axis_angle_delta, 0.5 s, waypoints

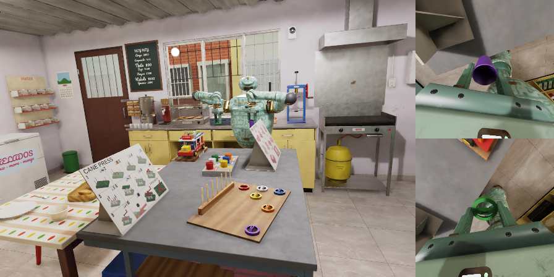R 399 -137 1087, -1 0 -100, -43 -90 0, 53. L 352 153 1092, 0 -1 -100, -26 -97 1, 46. Base. Camera 2165 1009 1413, -79 -57 -21, -57 82 -7

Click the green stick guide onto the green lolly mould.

right position: -0.1 0.0 0.0; rotation: 0.27 0.47 0.84 0.5; gripper: 4.2
left position: -0.1 0.0 0.0; rotation: -0.37 -0.62 -0.69 0.7; gripper: 4.2
base: 4.3 -13.6 -6.5
